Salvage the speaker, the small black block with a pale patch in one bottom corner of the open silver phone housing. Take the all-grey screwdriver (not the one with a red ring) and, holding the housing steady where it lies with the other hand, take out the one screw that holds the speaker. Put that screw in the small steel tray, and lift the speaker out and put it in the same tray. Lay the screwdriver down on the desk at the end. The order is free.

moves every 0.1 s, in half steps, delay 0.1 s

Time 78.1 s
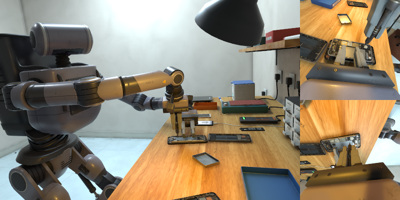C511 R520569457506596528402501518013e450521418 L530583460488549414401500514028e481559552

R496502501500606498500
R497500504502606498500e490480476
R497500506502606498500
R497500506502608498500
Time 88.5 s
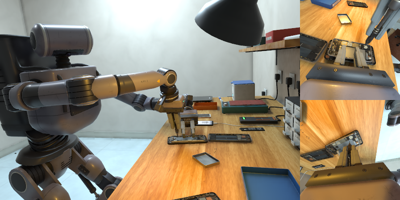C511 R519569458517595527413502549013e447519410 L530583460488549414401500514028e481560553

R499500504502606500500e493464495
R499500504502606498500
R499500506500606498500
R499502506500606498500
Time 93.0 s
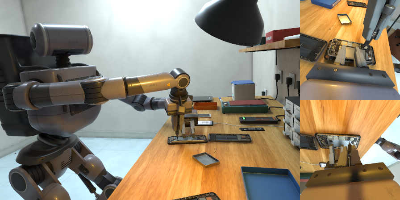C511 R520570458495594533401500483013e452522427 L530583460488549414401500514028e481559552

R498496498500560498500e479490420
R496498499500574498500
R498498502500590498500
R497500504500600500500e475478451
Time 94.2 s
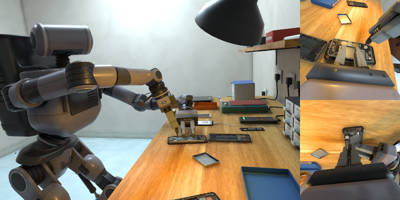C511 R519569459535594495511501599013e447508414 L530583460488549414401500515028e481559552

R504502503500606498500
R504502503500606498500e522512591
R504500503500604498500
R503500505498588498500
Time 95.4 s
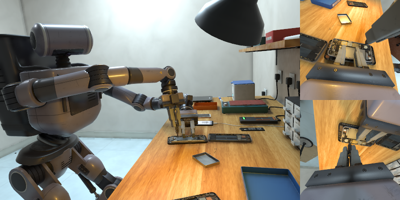C511 R520569459509595470596500527013e453513440 L530583460488549414401500514028e481559552

hold
hold
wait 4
R502502500
hold
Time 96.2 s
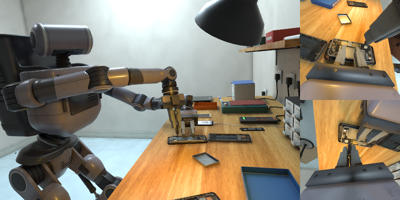C511 R520570459508595471596500526013e453513440 L530583460488549414401500514028e481559552

hold
R500500500
R500500502
hold
R502502500
R502506500
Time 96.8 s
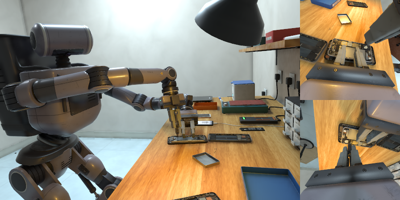C511 R520570459508595471596500526013e453514440 L530583460488549414401500515028e481559552

R502508500
hold
hold
R500506498502500500500
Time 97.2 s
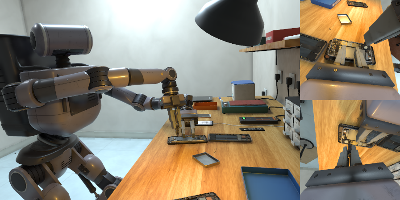C511 R520571459508595471596500526013e453514440 L530583460488549414401500514028e481559552

hold
hold
hold
R500500498
R500496498
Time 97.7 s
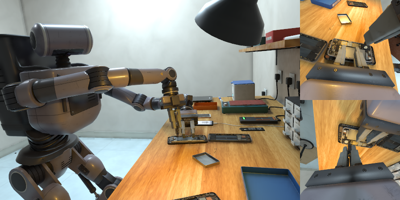C511 R520571459508596472596500526013e453514440 L530583460488549414401500514028e481559552

hold
hold
R500502500
R500506500
R502508500
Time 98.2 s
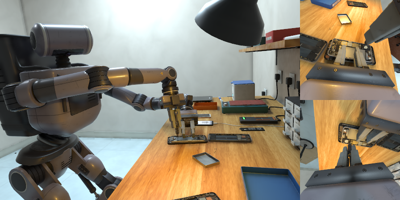C511 R520570459508596472596500526013e453513439 L530583460488549414401500515028e481559552

R502506500
hold
hold
hold
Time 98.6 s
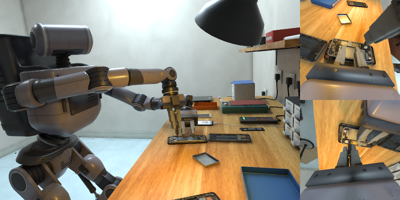C511 R520571459508596472596500526013e453514440 L530583460488549414401500515028e481559552

R502502500
R502498500
hold
R502500500
R500506500
R500508500
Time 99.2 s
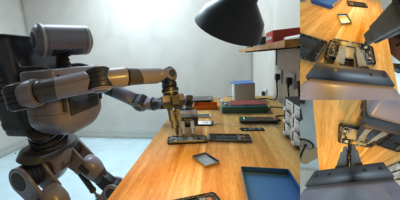C511 R520571459508596472596500526013e453514440 L530583460488549414401500515028e481559552

hold
R500506500500494500500
R500506500500472500500e500486478
R502506500500448502500
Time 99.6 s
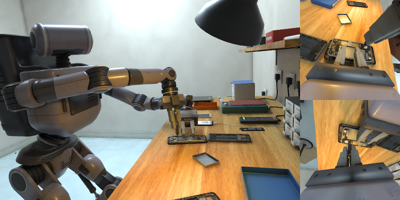C511 R520571459509595472595499530013e453514439 L530583460488549414401500515028e481559552

R502506498502434502500
R500506498502430500500
R502506498502430500500
R502506498500430500500
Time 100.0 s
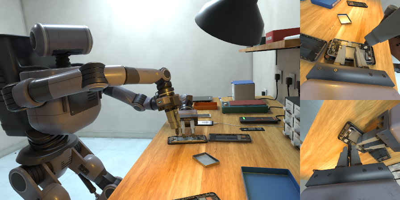C511 R519571459521596479572500569013e452510429 L530583460488549414401500515028e481559552

R502506498500430500500e489494456
R502506498502430500500
R502506498502430500500
R502508500500430500500
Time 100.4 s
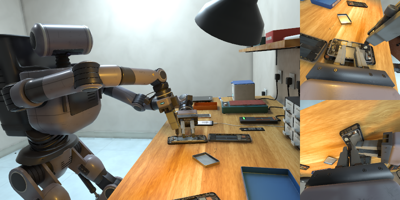C511 R519571459528596491531500595013e449509420 L530583460488549414401500515028e481559552

R502508500500430500500
R502508500500430500500
R502508498502430500500
R504508499502430500500e493516481
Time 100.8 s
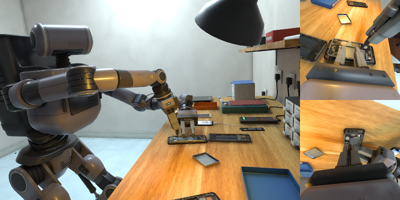C511 R519571459529596505482500598013e447512412 L530583460488549414401500515028e481559552

R504508501502430500500e498514489
R502508500500430500500
R502508502500432500500
R502508500502430500500
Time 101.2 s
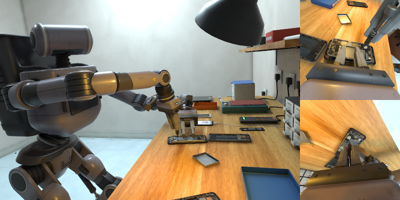C511 R520571458523596518437500578013e446515410 L530583460488549414401500514028e481559552

R502508500502430500500
R502508502500430500500
R502508502500430500500
R502508502502430500500
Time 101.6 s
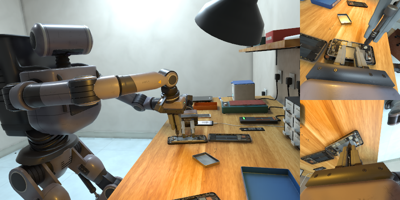C511 R520570458512596527408500539013e448519412 L530583460488549414401500514028e481559552

R500508500502430500500
R500508502500434500500
R500508502500458500500
hold
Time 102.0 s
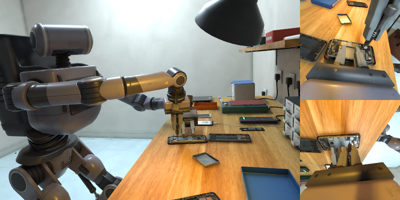C511 R520570458499595530400501494013e451521422 L530583460488549414401500514028e481559552

hold
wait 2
R500504502
R502498502500498502500
R502488502
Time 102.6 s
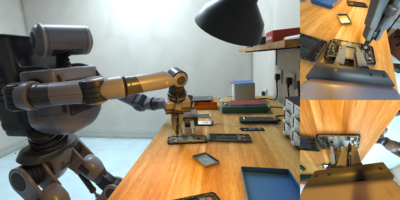C511 R520570458498595530400501491013e451521424 L530583460488549414401500514028e481559552

R500480502
R500484500
hold
hold
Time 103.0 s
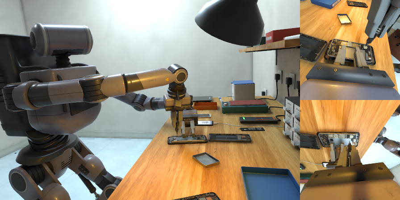C511 R520567459497596529400500490013e452520425 L530583460488549414401500515028e481559552

hold
hold
R502502498500540500500e489492458
R500502498500580500500
R499502496500600500500
